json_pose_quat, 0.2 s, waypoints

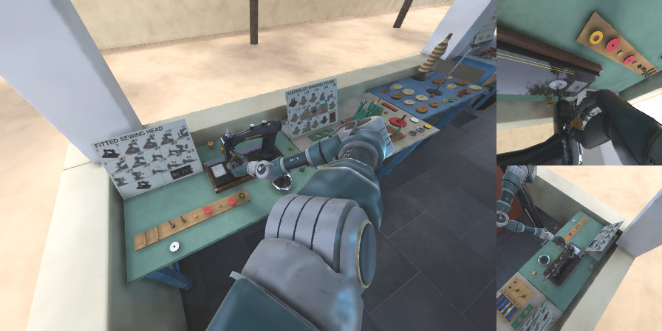R 447 -501 184, 87 -50 0, 29 51 -81, 18, tips 15 28 124, 24 60 125, 6 62 126, -10 41 57, -22 41 52. Base. Head -57 50. Camera 94 -72 796, 35 -53 -77, -84 -55 0
{"arm": {"position": [0.447, -0.501, 0.184], "rotation": [0.525, -0.147, 0.693, -0.472], "gripper": 0.018, "thumb": [0.015, 0.028, 0.124], "index": [0.024, 0.060, 0.125], "middle": [0.006, 0.062, 0.126], "ring": [-0.010, 0.041, 0.057], "little": [-0.022, 0.041, 0.052]}, "base": [0.000, 0.000, 0.000], "head": [-0.990, 0.875]}

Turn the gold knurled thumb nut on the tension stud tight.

{"arm": {"position": [0.447, -0.501, 0.185], "rotation": [0.555, -0.103, 0.698, -0.440], "gripper": 0.002, "thumb": [0.016, 0.042, 0.120], "index": [0.022, 0.052, 0.122], "middle": [0.006, 0.052, 0.121], "little": [-0.021, 0.042, 0.051]}}
